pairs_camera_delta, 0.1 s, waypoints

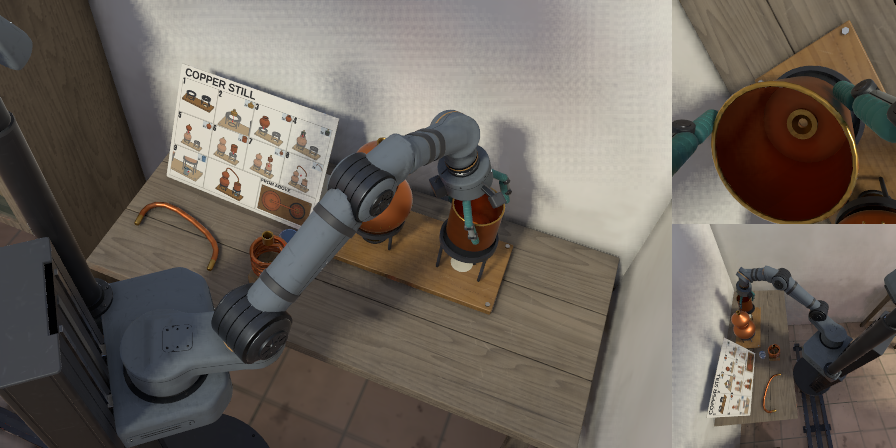R 305 -23 1511, 31 47 82, -17 88 -44, 115. Base. Camera 2121, 1 -59 -80

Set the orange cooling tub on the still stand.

position x=-1 y=+3 z=+2 rotation rx=-0.1 ry=+0.1 rz=+0.1 grip=-10 | base forward=+0 left=+0 turn_left=+0.0
